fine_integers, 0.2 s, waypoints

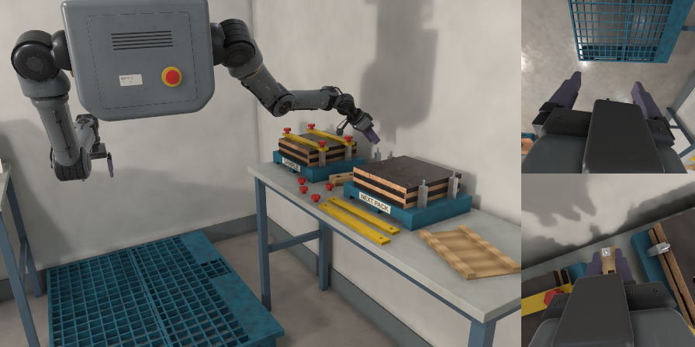R 338 -893 1027, -1 -64 -76, -100 2 0, 26. L 525 213 977, 0 0 -100, 0 -100 0, 94. Base. Camera -1128 45 1501, 90 -27 -34, -30 -95 -5
33805,-89319,102739,17976,-18264,6516,2642,52539,21321,97695,31416,-3,17,9400,0,0,0

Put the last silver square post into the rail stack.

34612,-89305,102538,17874,-18334,6493,2642,52473,21336,97674,31416,0,1,9400,-7,-1,0
